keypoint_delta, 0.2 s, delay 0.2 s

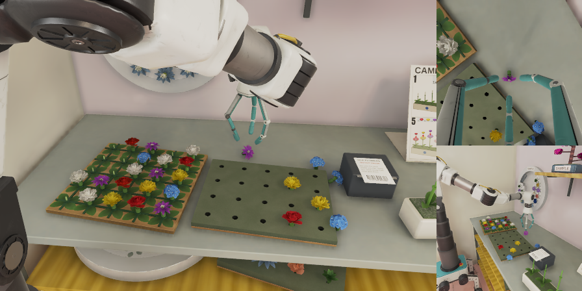R 98 528 927, 0 100 0, 97 0 22, 56, tips 0 -34 199, 30 17 200, -30 17 200. Base. Camera 604, 0 52 86, 100 -1 0

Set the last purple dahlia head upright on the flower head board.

R499516501501500498501499498t500500500i501501500m500500500 B500500500
